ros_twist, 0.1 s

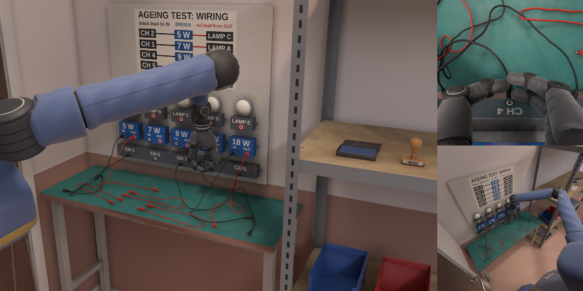R 861 -355 118, 7 0 -100, 5 100 0, 0, tips 0 -14 160, 15 4 161, -15 12 160. Base. Camera -707 -1167 817, 86 41 -32, 43 -90 0

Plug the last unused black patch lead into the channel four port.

twist: {linear: {x: 0.039, y: 0.008, z: -0.033}, angular: {x: 0.00, y: 0.00, z: 0.00}}
gripper: {position: 0.000}
thumb: {thumb_x: 0.000, thumb_y: 0.000, thumb_z: 0.000}
index: {index_x: 0.000, index_y: 0.000, index_z: 0.000}
middle: {middle_x: 0.000, middle_y: 0.000, middle_z: 0.000}
cmd_vel: {linear: {x: 0.000, y: 0.000}, angular: {z: 0.00}}
